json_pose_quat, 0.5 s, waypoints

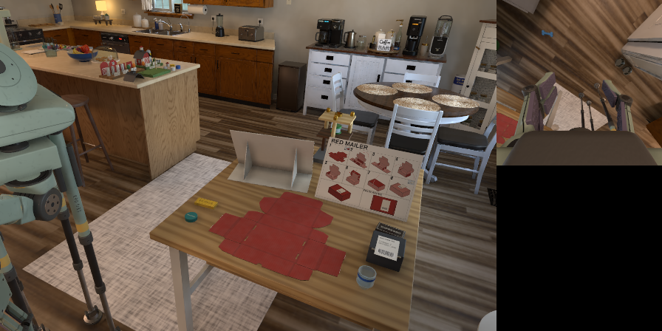R 774 -205 339, 0 0 -100, -51 -86 0, 80. Base. Camera 1356 -162 927, -62 62 -48, 70 72 2
{"arm": {"position": [0.774, -0.205, 0.339], "rotation": [0.002, -0.964, 0.267, 0.002], "gripper": 0.080}, "base": [0.000, 0.000, 0.000]}

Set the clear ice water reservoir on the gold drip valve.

{"arm": {"position": [0.773, -0.205, 0.340], "rotation": [0.002, -0.964, 0.267, 0.001]}, "base": [0.139, -0.051, 0.308]}
